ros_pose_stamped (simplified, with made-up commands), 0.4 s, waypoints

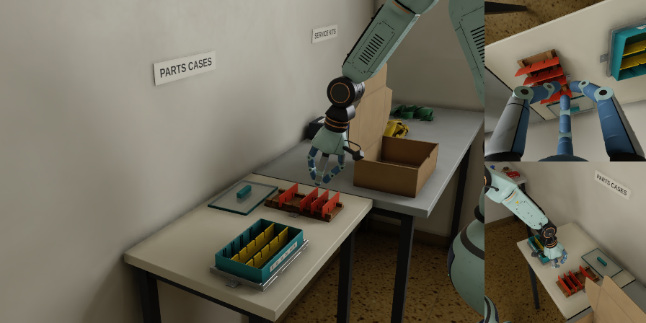R 408 1 134, 24 1 -97, 71 69 18, 18, tips 0 -17 146, 14 9 147, -15 8 147. Base. Camera -63 1074 626, 52 -78 -35, -84 -55 -3
pose: {position: {x: 0.4075, y: 0.0012, z: 0.1339}, orientation: {x: 0.394, y: 0.911, z: 0.050, w: 0.109}}
gripper: {position: 0.0179}
thumb: {thumb_x: 0.0000, thumb_y: -0.0172, thumb_z: 0.1463}
index: {index_x: 0.0145, index_y: 0.0085, index_z: 0.1470}
middle: {middle_x: -0.0147, middle_y: 0.0083, middle_z: 0.1467}
base: {forward: 0.0000, left: 0.0000, turn_left: 0.000}

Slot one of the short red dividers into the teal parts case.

pose: {position: {x: 0.4028, y: -0.0565, z: 0.1061}, orientation: {x: 0.641, y: 0.767, z: 0.013, w: 0.021}}
gripper: {position: 0.0170}
thumb: {thumb_x: 0.0000, thumb_y: -0.0176, thumb_z: 0.1462}
index: {index_x: 0.0144, index_y: 0.0084, index_z: 0.1470}
middle: {middle_x: -0.0146, middle_y: 0.0082, middle_z: 0.1468}
base: {forward: 0.0001, left: 0.0000, turn_left: 0.000}
